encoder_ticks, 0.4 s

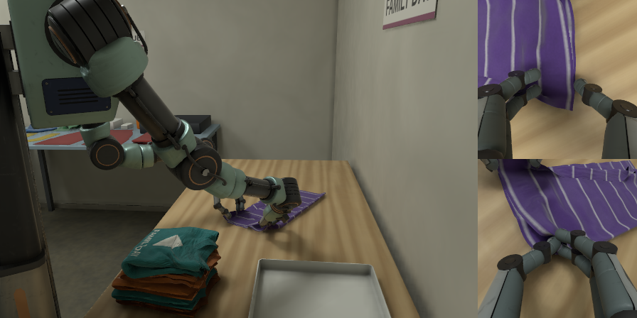R joints 28 -11 39 43 -56 -26, 577 39 38, 22 70 -68, 94 2 33, 0, tips 0 -4 144, 12 5 146, -12 7 146. L joints 5 3 82 27 -72 15, 513 166 41, 28 -39 -88, -92 -37 -13, 41, tips 0 30 145, 12 -29 147, -12 -29 147. Torso joints 856. Base. Camera -16 -889 565, 45 85 -28, 88 -47 -3
2372,1924,2487,2532,1412,1748,0,0,-4,144,12,5,146,-12,7,146,2110,2079,2985,2355,1231,2220,41,0,30,145,12,-29,147,-12,-29,147,856,0,0,2048

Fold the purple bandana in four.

2372,1924,2487,2533,1412,1747,0,0,3,141,12,-2,143,-12,-2,142,2119,2056,2987,2288,1203,2243,42,0,30,145,12,-29,147,-12,-29,147,856,0,0,2048
